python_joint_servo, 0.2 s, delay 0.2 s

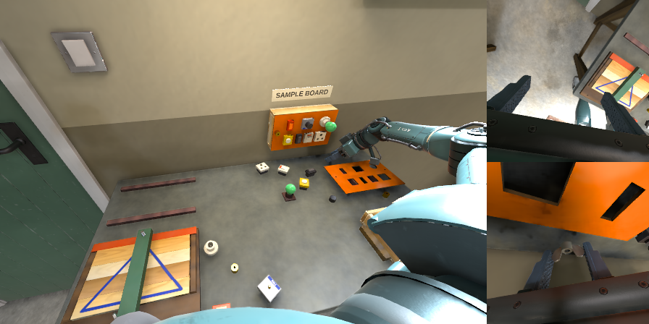R joints 71 77 -97 48 -42 50 113, 474 -655 36, 54 17 -83, -30 95 0, 47. L joints -35 129 39 92 121 -87 25, 458 349 288, 0 0 -100, 0 -100 0, 110. Torso joints 388. Base. Head -28 39. Camera 105 -41 507, 68 -37 -63, -48 -88 0
right.servo_j([1.247, 1.348, -1.695, 0.843, -0.729, 0.869, 1.973])
right.gripper.move(0.047)
left.servo_j([-0.606, 2.252, 0.688, 1.608, 2.113, -1.516, 0.445])
left.gripper.move(0.110)
torso.move(0.388)
base.move(0.000, 0.000, 0.000)
head.move(-0.497, 0.681)

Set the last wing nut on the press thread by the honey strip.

right.servo_j([1.358, 1.627, -1.642, 1.146, -0.913, 0.947, 2.105])
right.gripper.move(0.037)
